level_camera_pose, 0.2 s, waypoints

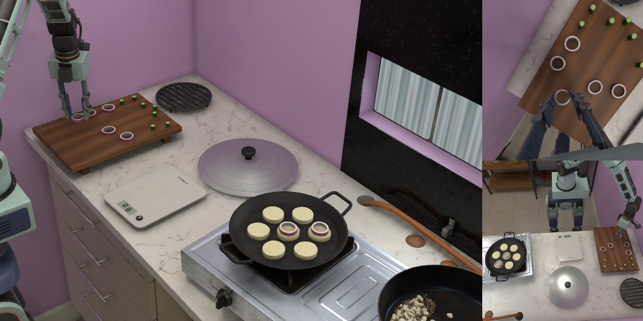R -443 995 1653, 0 100 7, 100 0 -8, 38. Base. Camera 1101, 1 57 82, 100 -2 0
R389749663500600507600500492038 B500500500

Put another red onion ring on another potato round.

R390744663501600507599500489038
